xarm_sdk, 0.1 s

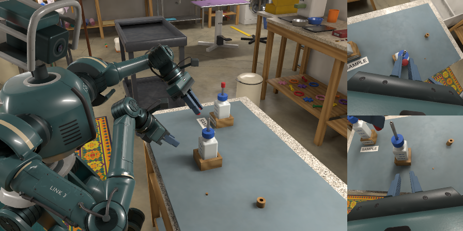R 391 81 168, 51 45 -73, 67 -74 0, 25. L 453 182 237, 61 -7 -79, -11 -99 0, 16. Base. Camera 601 -647 703, -23 83 -50, 97 25 -3
right.set_servo_cartesian([390.6, 81.4, 167.9, 179.8, -42.9, 42.3])
right.set_gripper_position(190)
left.set_servo_cartesian([453.4, 182.3, 236.9, 179.8, -37.8, -6.3])
left.set_gripper_position(127)
base.move(0.0, 0.0, 0.0)

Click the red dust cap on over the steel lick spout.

right.set_servo_cartesian([390.6, 81.3, 167.9, 179.8, -42.9, 42.3])
left.set_servo_cartesian([460.1, 182.6, 235.9, 179.8, -37.8, -6.3])
left.set_gripper_position(0)
